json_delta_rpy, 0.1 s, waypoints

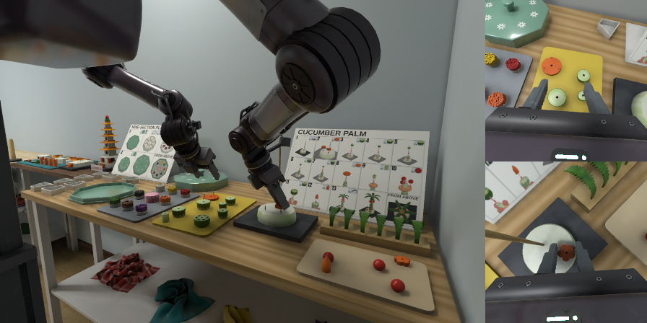R 415 -305 860, 33 -38 -87, -75 -66 0, 29. L 458 -47 905, 71 1 -71, 1 -100 0, 61. Base. Camera -249 -471 1095, 91 38 -18, 39 -92 0

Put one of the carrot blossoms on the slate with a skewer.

{"right": {"position": {"x": 1.3, "y": -1.9, "z": -11.7}, "rotation": {"roll": -0.1, "pitch": -0.2, "yaw": -0.2}, "grip": 0.23}, "left": {"position": {"x": 0.1, "y": 0.1, "z": 0.4}}, "base": {"forward": -0.3, "left": -0.3, "turn_left": 0.0}}
